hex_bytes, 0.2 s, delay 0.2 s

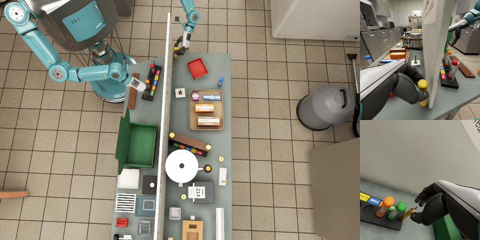R -212 1370 524, 9 100 2, 86 -7 -50, 26, tips 15 26 124, 24 67 126, 7 67 126. L -23 1405 806, -62 76 -19, -30 0 96, 17, tips 15 -29 125, 24 -60 126, 6 -63 125. Base. Camera 1504, 0 97 25, 100 0 0

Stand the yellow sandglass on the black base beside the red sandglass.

6BA6CD6EE7998E7952BA38008008008008008008008008008B49A07228A27FB740F9A800800800800800800800800800800800800
